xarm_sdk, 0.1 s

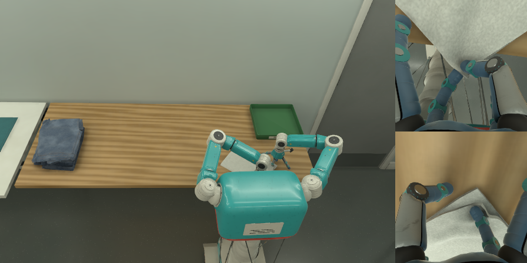R 422 -222 19, 1 -2 -100, -77 63 -3, 35, tips 0 -22 123, 96 0 108, 0 26 124, -96 0 108. L 247 -64 31, 0 0 -100, 78 -63 0, 0, tips 0 8 119, 76 0 122, 0 -5 118, -75 0 122. Base. Camera -883 439 1643, 70 -8 -71, -7 -100 4
right.set_servo_cartesian([421.9, -222.1, 18.6, -178.5, -0.5, -129.4])
right.set_gripper_position(238)
right.move_thumb(0.0, -22.4, 122.9)
right.move_index(96.5, 0.0, 108.3)
right.move_middle(0.0, 26.3, 124.0)
right.move_ring(-96.1, 0.0, 108.4)
left.set_servo_cartesian([247.3, -63.9, 31.0, 179.9, -0.1, 50.9])
left.set_gripper_position(0)
left.move_thumb(0.0, 8.1, 119.3)
left.move_index(75.7, 0.0, 121.5)
left.move_middle(0.0, -5.0, 118.4)
left.move_ring(-75.3, 0.0, 121.7)
base.move(0.0, 0.0, 0.0)

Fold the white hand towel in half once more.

right.set_servo_cartesian([426.4, -226.8, 17.2, -178.3, -0.6, -129.4])
right.set_gripper_position(224)
right.move_thumb(0.0, -22.3, 122.7)
right.move_index(96.9, 0.0, 108.5)
right.move_middle(0.0, 24.0, 123.7)
right.move_ring(-96.2, 0.0, 108.3)
left.set_servo_cartesian([247.6, -64.0, 31.1, 180.0, -0.1, 50.9])
left.move_thumb(0.0, -14.8, 100.3)
left.move_index(75.8, 0.0, 121.5)
left.move_middle(0.0, 25.3, 88.3)
left.move_ring(-75.4, 0.0, 121.6)
base.move(-0.1, 0.0, 0.0)
